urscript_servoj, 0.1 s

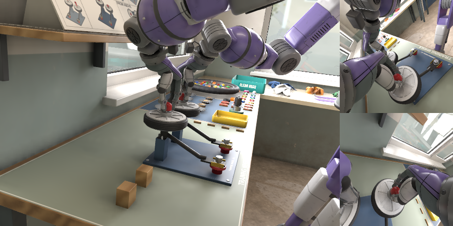R joints 39 12 -51 94 -7 -102 84, 457 -76 166, 0 -1 -100, 76 -65 1, 18, tips 14 28 124, 24 62 125, 5 62 125, -10 43 56. L joints 70 30 -81 67 107 -64 -80, 456 74 167, 0 0 -100, 24 97 0, 18, tips 16 -30 124, 23 -62 125, 6 -64 125, -10 -43 56. Torso joints 534. Base. Camera 231 756 349, 29 -92 -27, -94 -33 10
servoj([0.6739, 0.2102, -0.8869, 1.6356, -0.1265, -1.7860, 1.4597]) # right
rq_move(206) # right
set_thumb([0.014, 0.028, 0.124]) # right
set_index([0.024, 0.062, 0.125]) # right
set_middle([0.005, 0.062, 0.125]) # right
set_ring([-0.010, 0.043, 0.056]) # right
servoj([1.2209, 0.5152, -1.4151, 1.1659, 1.8700, -1.1170, -1.3923]) # left
rq_move(207) # left
set_thumb([0.016, -0.030, 0.124]) # left
set_index([0.023, -0.062, 0.125]) # left
set_middle([0.006, -0.064, 0.125]) # left
set_ring([-0.010, -0.043, 0.056]) # left
set_torso([0.534])
set_base([0.000, 0.000, 0.0000])

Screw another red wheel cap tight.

servoj([0.6745, 0.2080, -0.8887, 1.6321, -0.1257, -1.7877, 1.4574]) # right
rq_move(240) # right
set_thumb([0.014, 0.029, 0.124]) # right
set_index([0.024, 0.063, 0.125]) # right
set_middle([0.005, 0.061, 0.125]) # right
servoj([1.2211, 0.5156, -1.4147, 1.1683, 1.8665, -1.1174, -1.3870]) # left
rq_move(241) # left
set_thumb([0.016, -0.029, 0.124]) # left
set_index([0.023, -0.063, 0.125]) # left
set_middle([0.005, -0.064, 0.125]) # left
set_base([0.000, 0.000, -0.0002])
